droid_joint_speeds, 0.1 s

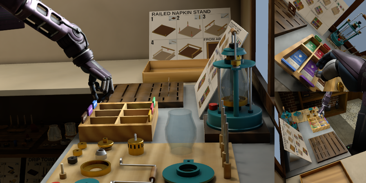R joints 79 123 -122 123 36 -35 67, 189 -479 921, -11 8 -99, 80 -59 -14, 9, tips 13 29 104, 20 51 105, 5 51 104, -8 34 55, -18 33 50. Torso joints 753. Base. Camera -390 -1686 1263, 49 84 -24, 85 -52 -6

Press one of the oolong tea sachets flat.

[0.00, -0.04, 0.05, 0.26, -0.39, -0.22, -0.12, 0.94, 0.000, 0.040, -0.015, 0.000, -0.023, -0.007, 0.008, -0.029, -0.007, 0.003, 0.010, -0.015, -0.010, 0.000, -0.013, 0.000, 0.000, 0.000, 0.00]
